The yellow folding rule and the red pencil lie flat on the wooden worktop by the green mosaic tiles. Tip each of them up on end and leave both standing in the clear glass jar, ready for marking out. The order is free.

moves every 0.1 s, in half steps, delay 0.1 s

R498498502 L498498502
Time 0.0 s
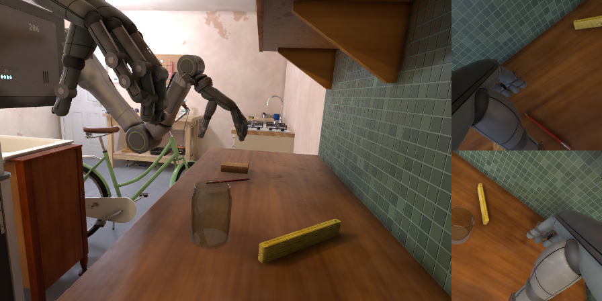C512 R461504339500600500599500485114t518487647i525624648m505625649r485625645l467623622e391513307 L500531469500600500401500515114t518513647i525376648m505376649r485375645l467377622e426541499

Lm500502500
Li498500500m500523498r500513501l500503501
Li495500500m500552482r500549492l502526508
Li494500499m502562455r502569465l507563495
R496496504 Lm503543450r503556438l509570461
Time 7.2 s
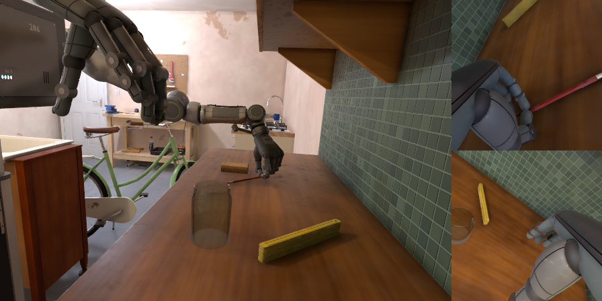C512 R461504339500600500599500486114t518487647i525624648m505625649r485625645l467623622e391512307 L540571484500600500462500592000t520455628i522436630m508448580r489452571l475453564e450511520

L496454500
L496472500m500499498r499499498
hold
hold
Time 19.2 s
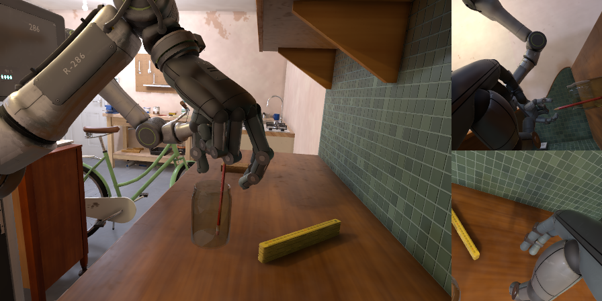C512 R504526346502599515586507449054t518519648i528589649m508592649r489547579l474547571e411524339 L501523427536519408588525539014t521467628i520422630m508448588r489452578l475453571e431537511

R603556565490540516500t500503500m500495500
R593552571488538514500t500503500
R583546573484536510500t500508499i500495499m500495499r499501499l501500499
R571544573484534504500t500501500i500500499m500499500l501500500
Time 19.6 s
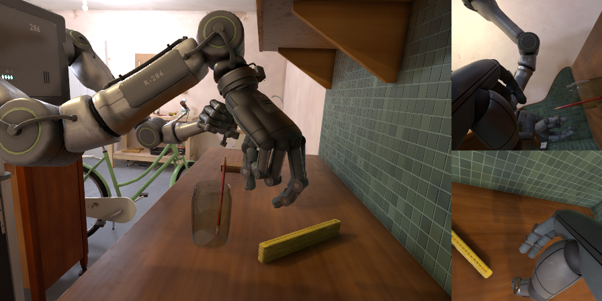C512 R521536355494599512572513432042t518525648i528584649m507585649r489547579l474547571e425516359 L501523427535518408588526539014t521467628i520422630m508448588r489452578l475453571e431537511

R563544571482532498500t499500500i500501500
R557546567482530494500t500498500
R549550562484526488500
R536548550486520486500
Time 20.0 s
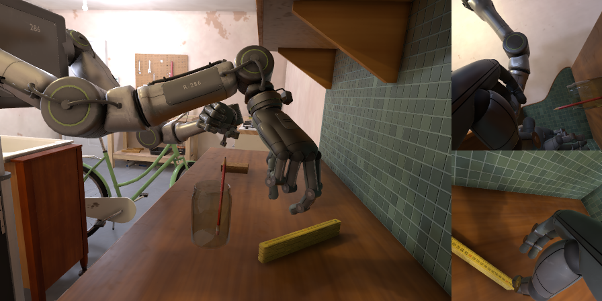C512 R532544366494600505558507419040t518527648i528584649m508584649r488548578l475547571e433507376 L501523427535518408588526539014t521467628i520422630m508448588r489452578l475453571e431537511

R520534532
hold
hold
hold
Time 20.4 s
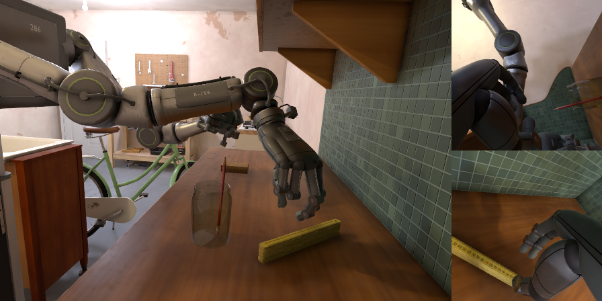C512 R536550371500600500553500415040t518527648i528584649m508584649r488548578l475547571e435503384 L501523427535518408588526539014t521467628i520422630m508448588r489452578l475453571e431537511

hold
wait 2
R494496500
R492494498500502500500
hold
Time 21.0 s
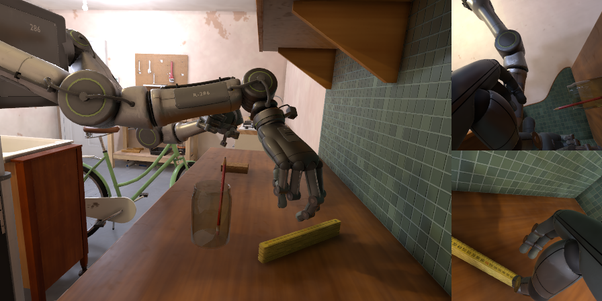C512 R536550371500600500553500415040t518527648i528584649m508584649r488548578l475547571e435503384 L501523427535518408588526539014t521467628i520422630m508448588r489452578l475453571e431537511

hold
hold
R494502500
R494524502
R492550502502498500500
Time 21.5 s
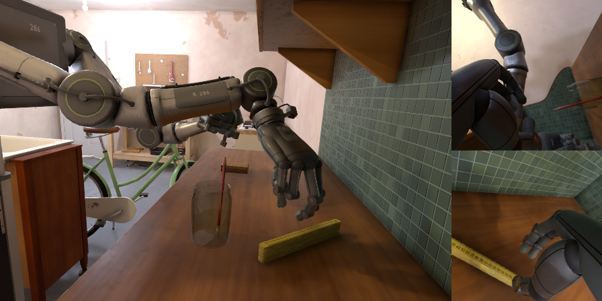C512 R536549371500600500552500415040t518527648i528584649m508584649r488548578l475547571e435503384 L501523427535518408588526539014t521467628i520422630m508448588r489452578l475453571e431537511

R492566502
R494566502
R496558502
R496550502
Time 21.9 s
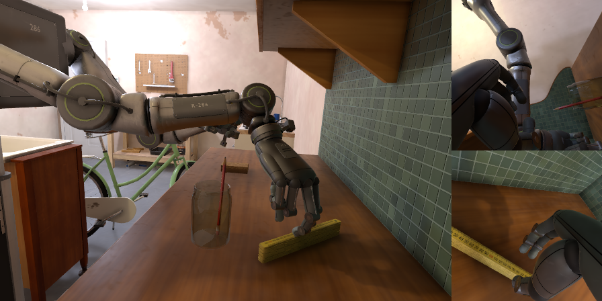C512 R536559371500600500553501415040t518527648i528584649m508584649r488548578l475547571e434505385 L501523427535518408588526539014t521467628i520422630m508448588r489452578l475453571e431537511

R494540500
R492532500
R492520500
hold
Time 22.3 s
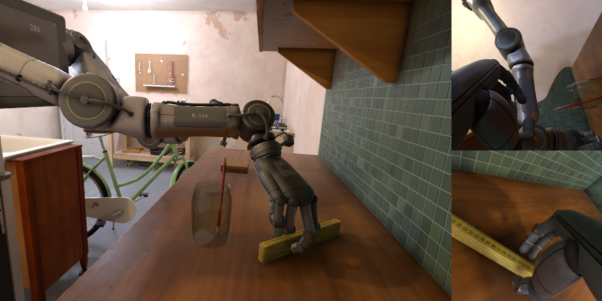C512 R536567372500600501553501415040t518527648i528584649m508584649r488548578l475547571e434505386 L501523427535518408588526539014t521467628i520422630m508448588r489452578l475453571e431537511

hold
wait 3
R492496498
R490494498
hold
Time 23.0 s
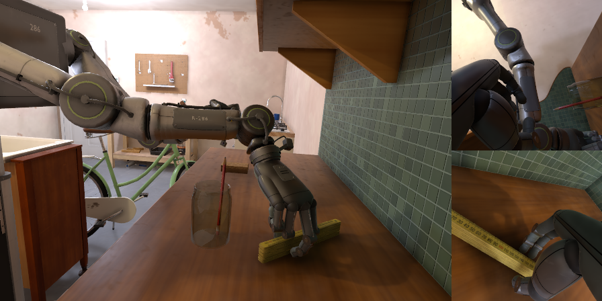C512 R536568372500600501553501415040t518527648i528584649m508584649r488548578l475547571e434504386 L501523427535518408588526539014t521467628i520422630m508448588r489452578l475453571e431537511

hold
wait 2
Rt500503500i500497500m500496500
Rt500505500i500495500m500495500
Ri500495500m500495500
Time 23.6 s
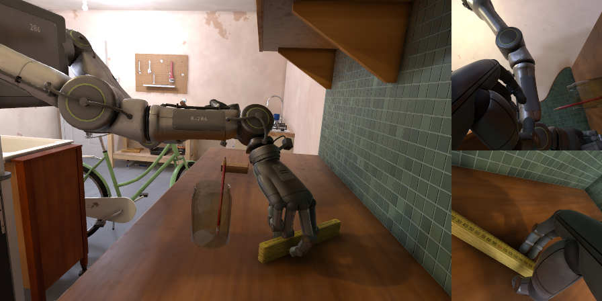C512 R535568372500600501553501415038t518528648i528584649m508583649r488548578l475547571e434505386 L501523427535518408588526539014t521467628i520422630m508448588r489452578l475453571e431537511

Rt500504500i500495500m500495500
Rt500503500i500495500m500495500
Rt500504500i500495500m500495500
Rt500504500i500495500m500495500
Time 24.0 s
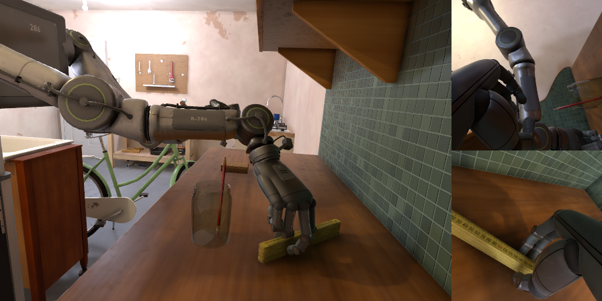C512 R535568372500600501553501415026t518533648i528577649m507576649r488548578l475547571e434505386 L501523427535518408588526539014t521467628i520422630m508448588r489452578l475453571e431537511

Rt500504500i500495500m500495500
Rt500504500i500495500m500495500
Rt499504500i500494500m500495500
Rt499500500i500499500m500499500
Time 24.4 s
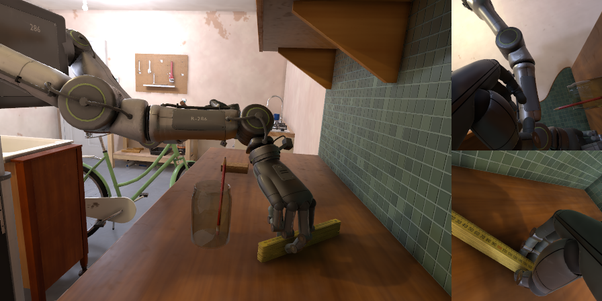C512 R535568372500600501553501415015t518537648i528571650m508570649r488548578l475547571e434505386 L501523427535518408588526539014t521467628i520422630m508448588r489452578l475453571e431537511

Rt501511497i499495498m500496498r500500499l500500498
Rt502522492i498491496m499491495r500500496l500500497
Rt503528489i497487495m499488493
R494490500m499488494r500500497l501501497
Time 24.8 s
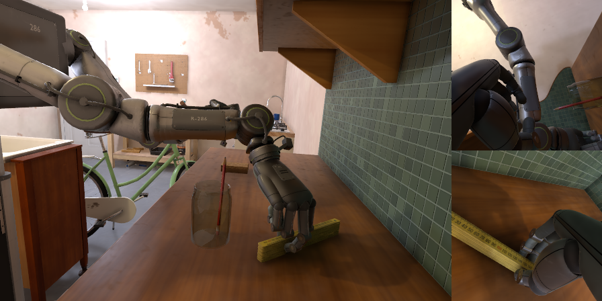C512 R535568372500600501553501415012t518539648i528569649m508569649r488548577l475547569e434505386 L501523427535518408588526539014t521467628i520422630m508448588r489452578l475453571e431537511

R492478500i498486495m499486494r500500497l501501497
R492462498r500500497l501501497
R494448498r500501497l500500497
R494436498t503526490r500501497l500500497
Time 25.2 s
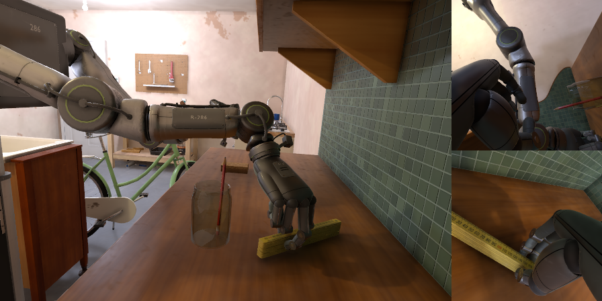C512 R535566372500600500553500415011t518540647i528569649m507569649r488548572l475548565e433506385 L501523427535518408588526539014t521467628i520422630m508448588r489452578l475453571e431537511

R494432500
R494442500r500501497l500501497
hold
R496482500
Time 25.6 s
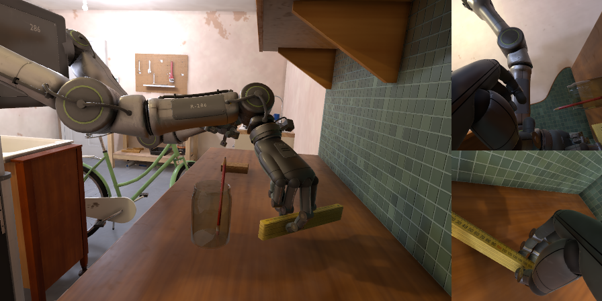C512 R535556371500600500553500415011t518540647i529569649m507569649r488549569l474548562e433506384 L501523427535518408588526539014t521467628i520422630m508448588r489452578l475453571e431537511

Rr500502499l500501499
hold
hold
R494496500
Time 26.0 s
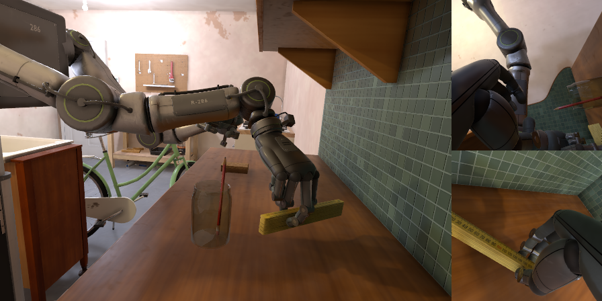C512 R535554372500600500553501415011t518540647i529569649m507569649r488551567l474550560e434506384 L501523427535518408588526539014t521467628i520422630m508448588r489452578l475453571e431537511

hold
R496486496496494498500
R498468490492486498500
R496452482486474496500
R496444476480466494500
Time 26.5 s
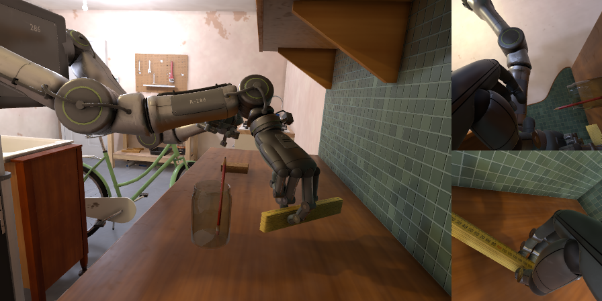C512 R535552371500600498556498417011t518540647i529569649m507569649r488551567l474550560e433507384 L501523427535518408588526539014t521467628i520422630m508448588r489452578l475453571e431537511

R492444474476462494500
R492448472474460494500
R490452474474460494500
R488454474474460494500
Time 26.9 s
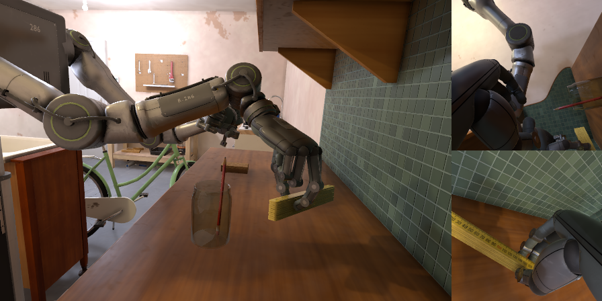C512 R535543366505599485572486433011t518540647i529569649m507569649r488551567l474550560e429514381 L501523427535518408588526539014t521467628i520422630m508448588r489452578l475453571e431537511

R486456476472460494500
R484456478470462494500
R482458480470462494500
R482460482468464494500
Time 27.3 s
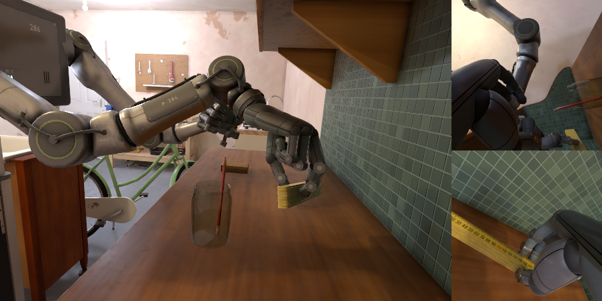C512 R533535361514594470586473457011t518540647i529569649m507569649r488551567l474550560e423523378 L501523427535518408588526539014t521467628i520422630m508448588r489452578l475453571e431537511

R482460484468464494500
R480460486468464494500
R478460486466466496500i497485494r499500499
R478460488466466494500
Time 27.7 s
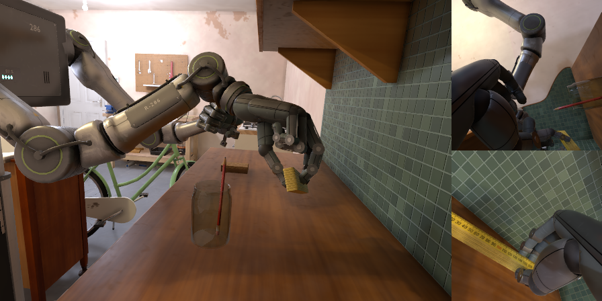C512 R532529358523588458591465478011t518540647i529569649m507569649r488551567l474550560e419528376 L501523427535518408588526539014t521467628i520422630m508448588r489452578l475453571e431537511

R478460490466466494500
R478460492466466494500
R476460496466468494500
R476460498464468494500
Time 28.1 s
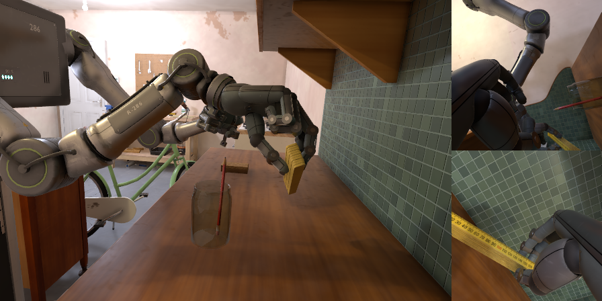C512 R529523356535577447592461503011t518540647i528569649m507569649r488551566l474550560e414534373 L501523427535518408588526539014t521467628i520422630m508448588r489452578l475453571e431537511

R476460502464468492500
R474460504464468492500
R472460506464468492500
R472460510464468492500
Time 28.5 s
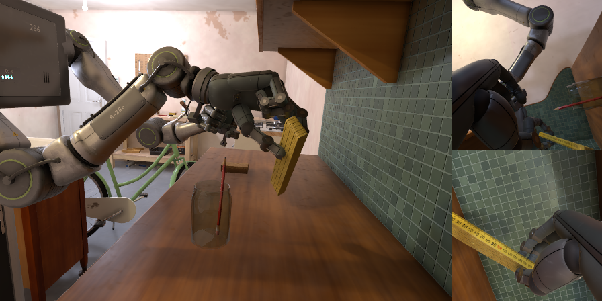C512 R526516356548564440587461528011t518540647i528569649m507569649r488551566l474550560e410538371 L501523427535518408588526539014t521467628i520422630m508448588r489452578l475453571e431537511

R470460512466468492500
R468462516466468492500
R466462520466466490500
R464462524466466490500
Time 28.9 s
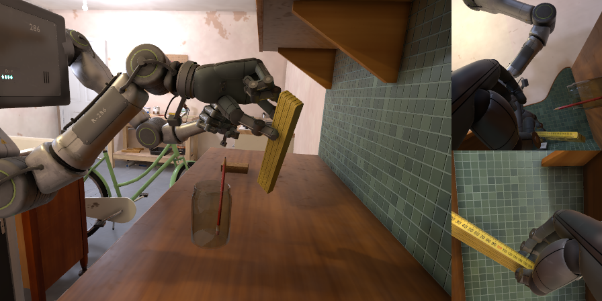C512 R522509358562549438578465551011t518540647i528569649m507569649r488551566l474550560e405542368 L501523427535518408588526539014t521467628i520422630m508448588r489452578l475453571e431537511

R460464528466466492500
R458464532468466492500
R454468534468464492500
R452468538468462492500
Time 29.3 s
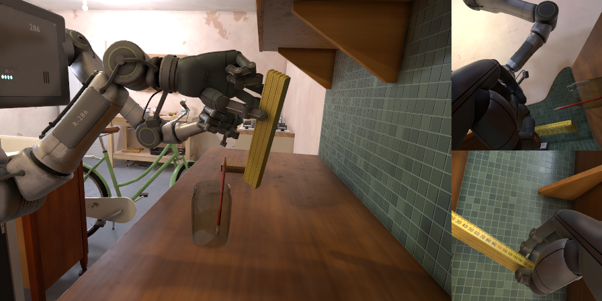C512 R516503363575534444565474571011t518540647i528569649m507569649r488551566l474550560e400546365 L501523427535518408588526539014t521467628i520422630m508448588r489452578l475453571e431537511

R448472542468462494500
R446472547470462494500
R442474549470462494500
R440478549470462494500
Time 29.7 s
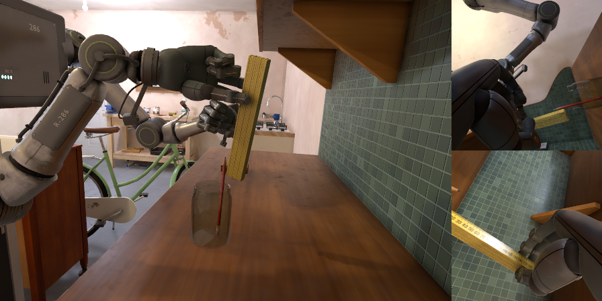C512 R509497370587521456547486587011t518540647i528569649m507569649r488551566l474550560e396548361 L501523427535518408588526539014t521467628i520422630m508448588r489452578l475453571e431537511

R442482547472464494500
R446484543476468494500
R458488532482476496500
R474492520
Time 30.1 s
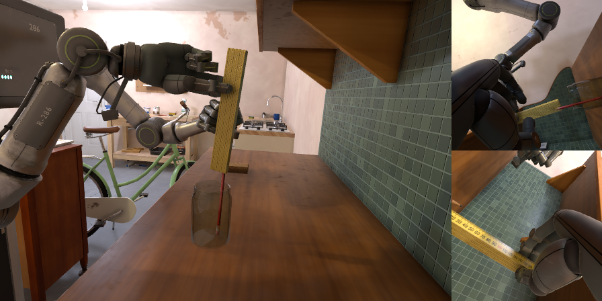C512 R499494379595511472528500596011t518540647i528569649m507569649r488551566l474550560e392549356 L501523427535518408588526539014t521467628i520422630m508448588r489452578l475453571e431537511

hold
hold
R498498502500498500500
hold
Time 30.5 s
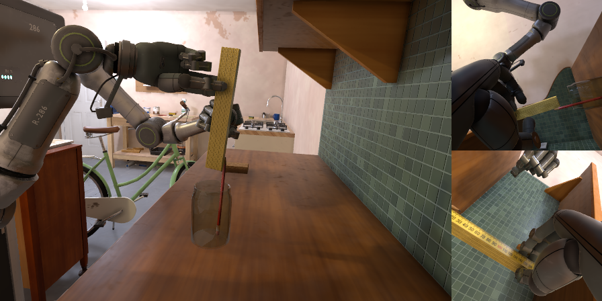C512 R498494380596510475525502597011t518540647i528569649m507569649r488551566l474550560e392549355 L501523427535518408588526539014t521467628i520422630m508448588r489452578l475453571e431537511

hold
hold
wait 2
R500498502
R502498502
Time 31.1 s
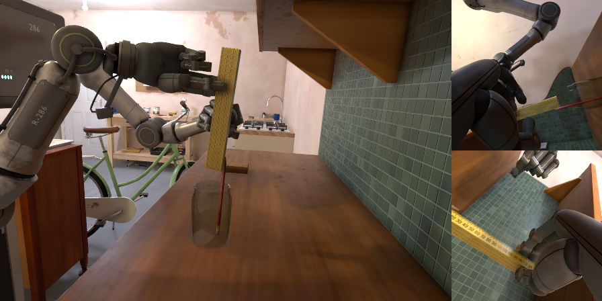C512 R498494380596510475525502597011t518540647i528569649m507569649r488551566l474550560e392549355 L501523427535518408588526539014t521467628i520422630m508448588r489452578l475453571e431537511

hold
hold
R498498502
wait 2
R492516502
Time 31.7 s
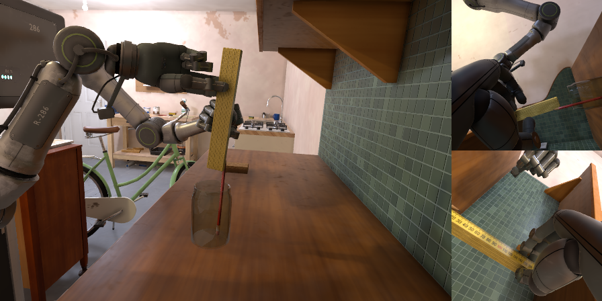C512 R499494380596510475525502597011t518540647i528569649m507569649r488551566l474550560e392549355 L501523427535518408588526539014t521467628i520422630m508448588r489452578l475453571e431537511

R486536502498500498500
R482558502498500496500
R482570502
R486580502t502526491i497484494m500486493
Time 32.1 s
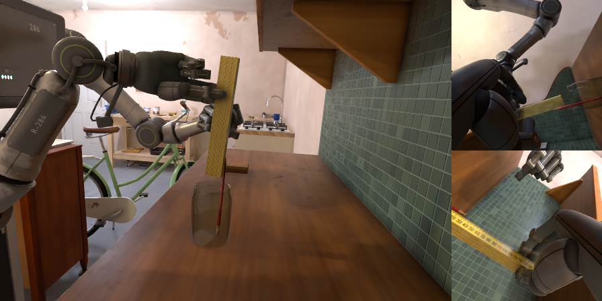C512 R498499380596510475525503597011t518540647i528569649m507569649r488551566l474550560e388552357 L501523427535518408588526539014t521467628i520422630m508448588r489452578l475453571e431537511

R488586502
R490588502
R490586502
R490580502
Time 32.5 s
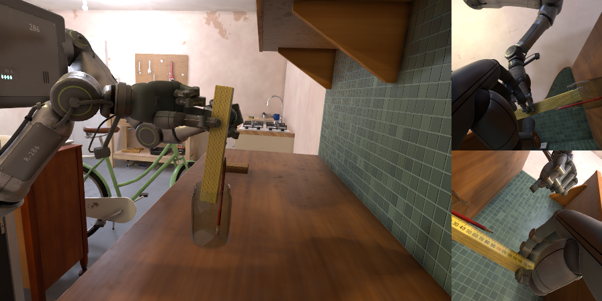C512 R496513381596508475525503597011t518539648i529568649m509568649r488551566l474550560e377559363 L501523427535518408588526539014t521467628i520422630m508448588r489452578l475453571e431537511

R490572502
R492562502
R494552502
R494540500
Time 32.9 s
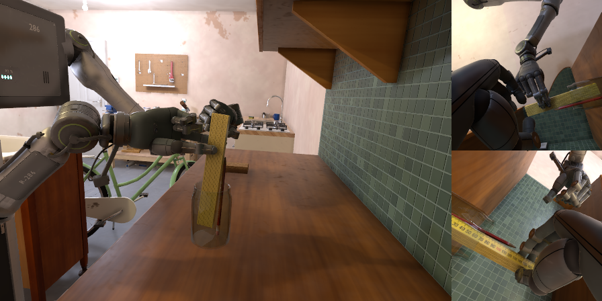C512 R495525381596508475525502597011t518539648i529568649m509568649r488551566l474550560e368563368 L501523427535518408588526539014t521467628i520422630m508448588r489452578l475453571e431537511

R496530500t504527490i496486494m498487493
R496518500
hold
hold
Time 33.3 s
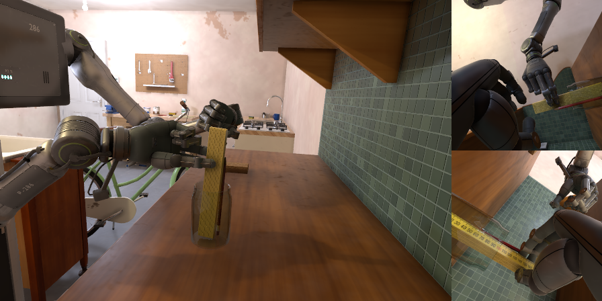C512 R494532381596508475525502597011t518539648i527568649m508568649r488551566l474550560e365565369 L501523427535518408588526539014t521467628i520422630m508448588r489452578l475453571e431537511

hold
Rt502521493i499489496m499491496
Rt501507498i500496499m500497499
Rt500499500i499500500m500501500
Ri499501500
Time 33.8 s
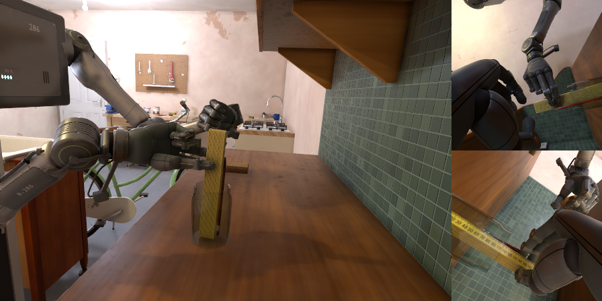C512 R494532381596509475525503597012t518539648i528569649m508568649r488551566l474550560e365565369 L501523427535518408588526539014t521467628i520422630m508448588r489452578l475453571e431537511

hold
Rt500500499i500501500m500501500
Rt500498500i500503500m500503500
Rt500494500i500508500m500509500r500498503l501498502
